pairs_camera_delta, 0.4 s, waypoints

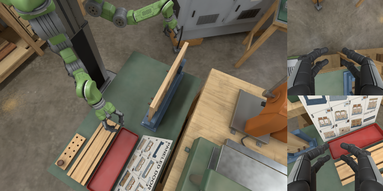R -137 156 772, 43 73 53, -75 62 -24, 28, tips 18 -22 146, 18 22 147, -18 22 146, -18 -22 146. L 216 -460 1104, 33 31 89, 83 36 -43, 35, tips 19 25 146, 18 -26 147, -18 -26 147, -18 25 147. Base. Camera 972, 1 -42 -91

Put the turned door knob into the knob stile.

R: position x=-124 y=+83 z=+21 rotation rx=+14.1 ry=+3.8 rz=+18.5 thumb thumb_x=+0 thumb_y=+0 thumb_z=+0 index index_x=+0 index_y=+0 index_z=+0 middle middle_x=+0 middle_y=+0 middle_z=+0 ring ring_x=+0 ring_y=+0 ring_z=+0 | L: position x=+0 y=+0 z=+0 grip=-1 thumb thumb_x=+0 thumb_y=+0 thumb_z=+0 index index_x=+0 index_y=+0 index_z=+0 middle middle_x=+0 middle_y=+0 middle_z=+0 ring ring_x=+0 ring_y=-1 ring_z=+0 | base forward=+0 left=+0 turn_left=+0.0
